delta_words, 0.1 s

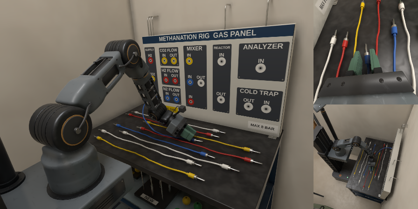R 111 453 780, 76 53 -38, -46 1 -89, 22. Base. Camera 485, -3 35 94, 100 10 0

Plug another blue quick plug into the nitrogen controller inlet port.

R right 3 down 1 away 4 B500500500
